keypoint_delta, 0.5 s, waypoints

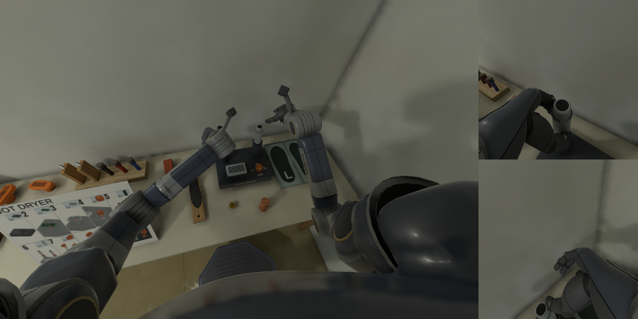R 138 445 513, -53 71 47, 67 0 74, 50, tips 15 14 124, 24 79 125, 6 79 125, -10 40 66, -21 39 60. L -81 525 465, 31 82 48, 86 -3 -50, 28, tips 15 -24 124, 24 -68 125, 6 -67 125, -10 -43 56, -22 -42 51. Base. Camera 744, 0 83 56, 100 0 0

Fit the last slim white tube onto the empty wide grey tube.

R500500500t501500500i500500500m500500500r500500499l500500500 L501505501487502504512501489t504467487i497517495m499516493r500501500l501500500 B500500500
